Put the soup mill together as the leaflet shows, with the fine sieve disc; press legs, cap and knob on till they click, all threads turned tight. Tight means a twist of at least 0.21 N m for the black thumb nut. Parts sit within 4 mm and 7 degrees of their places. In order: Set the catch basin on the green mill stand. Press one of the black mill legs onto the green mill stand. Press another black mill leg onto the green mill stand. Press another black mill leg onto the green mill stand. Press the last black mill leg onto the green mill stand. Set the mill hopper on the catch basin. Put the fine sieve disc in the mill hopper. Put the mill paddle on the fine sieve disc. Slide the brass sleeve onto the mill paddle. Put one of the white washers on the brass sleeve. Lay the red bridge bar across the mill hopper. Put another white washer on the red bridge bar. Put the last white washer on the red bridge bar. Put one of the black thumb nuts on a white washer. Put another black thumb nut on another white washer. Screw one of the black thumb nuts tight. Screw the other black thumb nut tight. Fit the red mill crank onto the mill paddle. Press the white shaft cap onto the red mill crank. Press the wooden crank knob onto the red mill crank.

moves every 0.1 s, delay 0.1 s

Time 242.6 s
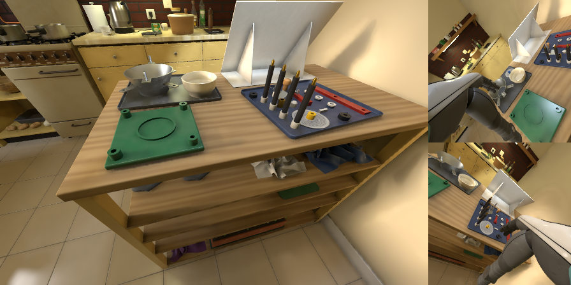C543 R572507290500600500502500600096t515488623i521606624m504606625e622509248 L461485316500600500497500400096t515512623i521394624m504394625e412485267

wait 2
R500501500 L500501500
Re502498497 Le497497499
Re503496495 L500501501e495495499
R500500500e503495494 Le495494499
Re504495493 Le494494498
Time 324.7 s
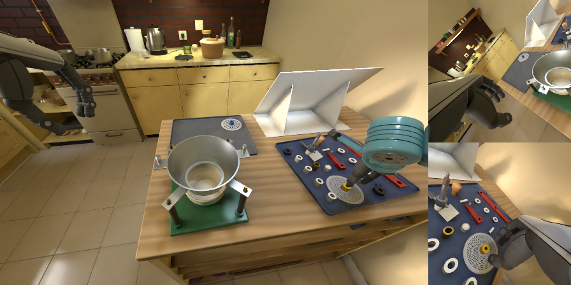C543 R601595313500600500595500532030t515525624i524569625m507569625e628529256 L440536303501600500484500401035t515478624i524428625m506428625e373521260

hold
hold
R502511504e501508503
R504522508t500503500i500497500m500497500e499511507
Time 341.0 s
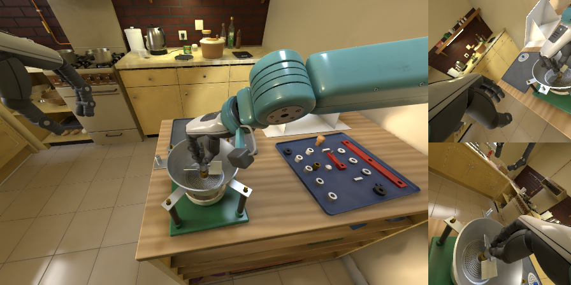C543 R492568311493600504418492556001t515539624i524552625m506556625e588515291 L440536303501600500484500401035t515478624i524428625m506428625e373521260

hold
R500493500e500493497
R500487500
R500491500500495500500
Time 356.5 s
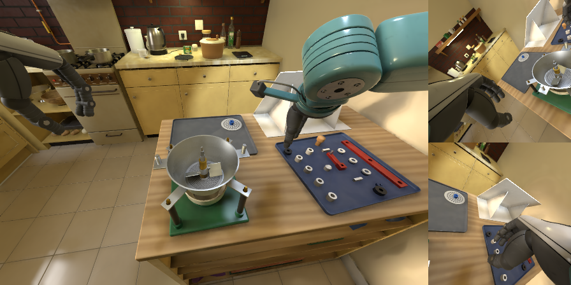C543 R549564324500600501558499582031t515524625i524569625m506570625e602507278 L440536303501600500484500401035t515478624i524428625m506428625e373521260

R550519510499506500500e529520482
R549519511500506500500
R549519511500507499500
R549520510500507499500
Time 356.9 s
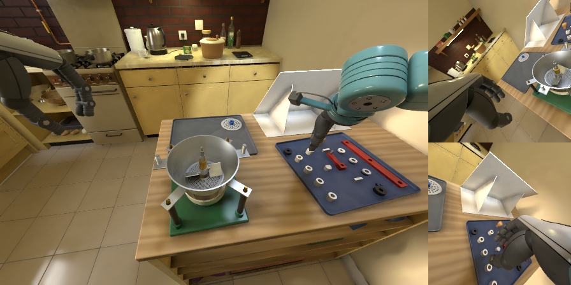C543 R570572328500600500565500576031t515524625i524569625m506570625e615515270 L440536303501600500484500401035t515478624i524428625m506428625e373521260

R549520510500506500500
R548520511500506500500e515516484
R548520511500506500500e512512485
R548521510500506500500
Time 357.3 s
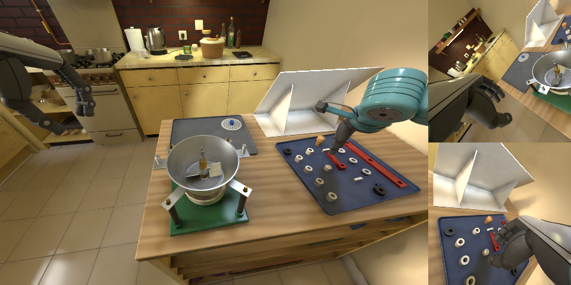C543 R591580333500600500572500570031t515524625i524569625m506570625e623524263 L440536303501600500484500401035t515478624i524428625m506428625e373521260

R548522510500506499500
R548522510500505499500
R546521510501503500500
R541519509501502500500
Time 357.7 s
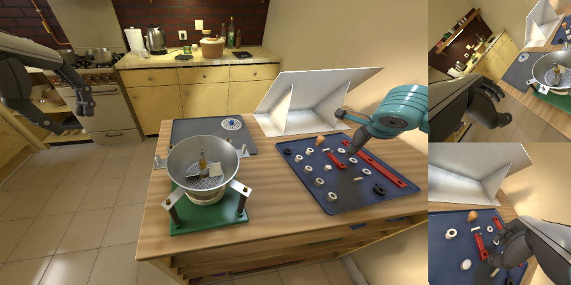C543 R611589338500600499577501564031t515524625i524569625m506570625e627529258 L440536303501600500484500401035t515478624i524428625m506428625e373521260

R533515507
R520510504
R509505502
R503501501
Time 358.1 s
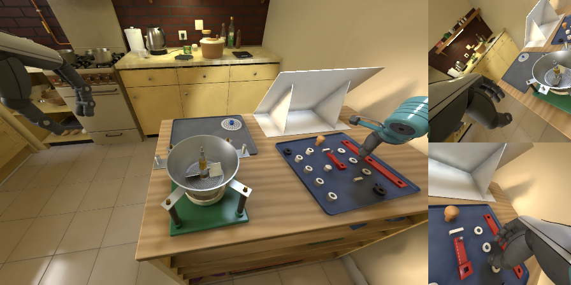C543 R625596341500600500578501562031t515524625i524569625m506570625e628533256 L440536303501600500484500401035t515478624i524428625m506428625e373521260

hold
hold
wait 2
R500508505
R501516509
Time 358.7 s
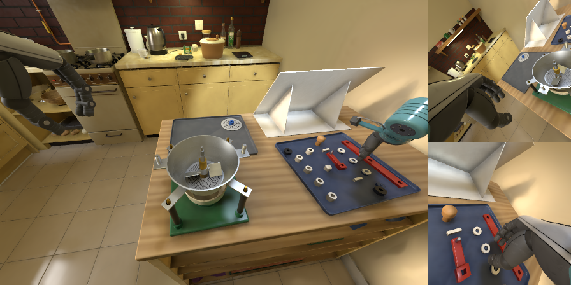C543 R626596341500600500578500562031t515524625i524569625m506570625e628533256 L440536303501600500484500401035t515478624i524428625m506428625e373521260

R500522508
R500522504
R500515502
R500507501t500504500i500497500m500498500
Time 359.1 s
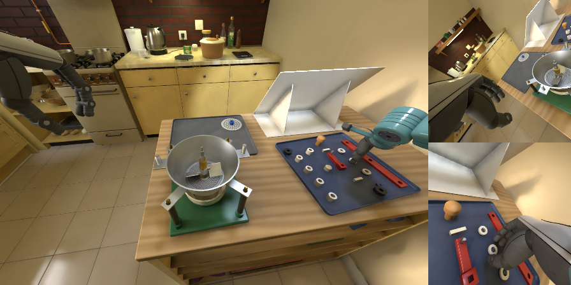C543 R626605344500600500578500562031t515524625i524569625m506570625e627536260 L440536303501600500484500401035t515478624i524428625m506428625e373521260

R500503500t500506500i500495500m500495500
Rt500506500i500495500
R500501500t500505500i500494500m500495500
Rt500505500i500494500m500495500
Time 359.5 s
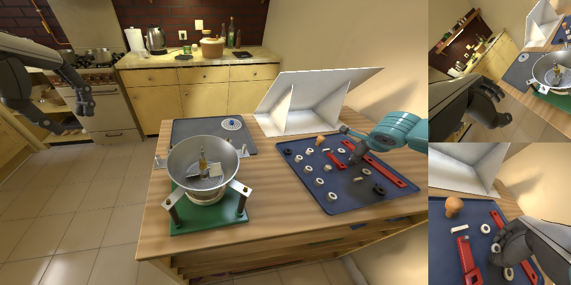C543 R626607344500600500578500562022t515529625i524565626m506566625e626536261 L440536303501600500484500401035t515478624i524428625m506428625e373521260

Rt500501500i500494500m500495500
Rt501502499i500499499m500499499
Rt501507498i499498499m500498499
Rt501512497i499497499m500497498
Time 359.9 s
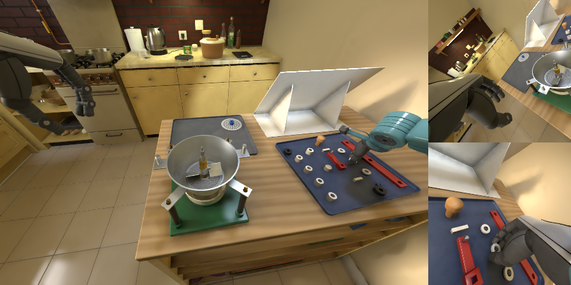C543 R626607344500600500578500562017t515529625i524560626m506562626e626536261 L440536303501600500484500401035t515478624i524428625m506428625e373521260

R499499499t501513496i499495498m500495498
R496491499500499500500t501512497
R490482498i499494498
R476474494500499500500m500494498
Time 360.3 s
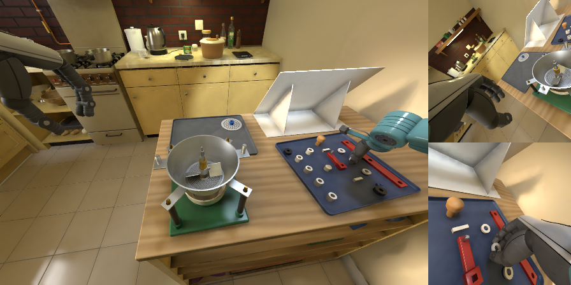C543 R625605344500600500578500563015t515532624i524561625m506563625e627536260 L440536303501600500484500401035t515478624i524428625m506428625e373521260

R463470492500498500500t501510497
R457469490
R456470490499498500500e495485507
R455472490499498500500e492484509
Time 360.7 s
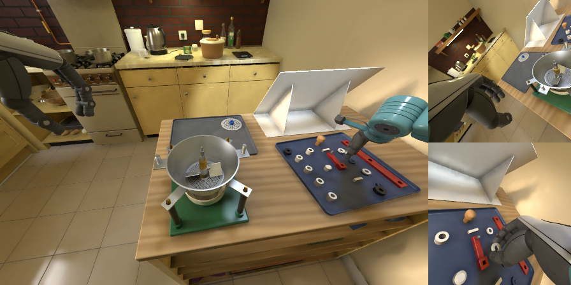C543 R612593341500600500576500564015t515532624i524561625m506563625e627532260 L440536303501600500484500401035t515478624i524428625m506428625e373521260

R454473490500498500500e490484512
R454475489e488484514
R453475489499498501500e486482515
R452476489499498501500e484483517
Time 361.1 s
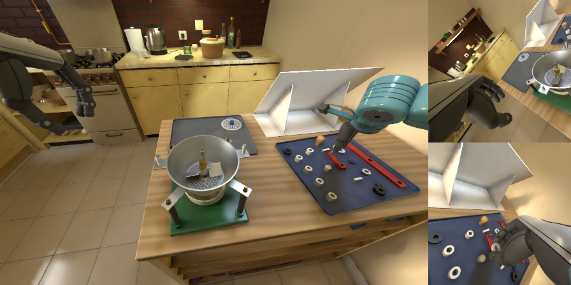C543 R593582336500600501575499566015t515531624i524561625m506563625e623526265 L440536303501600500484500401035t515478624i524428625m506428625e373521260

R452477489500498500500e481481518
R452478489500498500500e477479519
R452479489499498501500e474479519
R451480489499498501500
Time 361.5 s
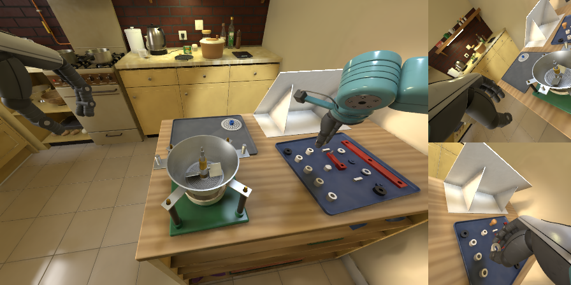C543 R572572331500600501573499569015t515531624i524561625m506563625e614517272 L440536303501600500484500401035t515478624i524428625m506428625e373521260

R451481489500498500500
R450482489500498500500
R450483488499498501500e461475513
R450484488499498501500e458471508
